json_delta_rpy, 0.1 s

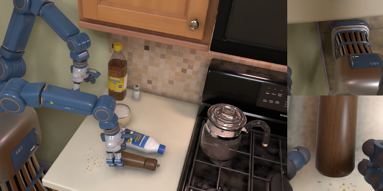R 689 -66 48, 25 3 -97, 13 -99 0, 61, tips 0 -42 116, 15 42 117, -15 41 117. L 419 158 127, 0 0 -100, 0 -100 0, 115, tips 0 72 116, 15 -71 117, -15 -71 117. Camera 978 -793 931, -22 76 -61, 94 32 6

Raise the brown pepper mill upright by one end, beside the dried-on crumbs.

{"right": {"position": {"x": 1.0, "y": 0.4, "z": -5.9}, "grip": 0.58}}
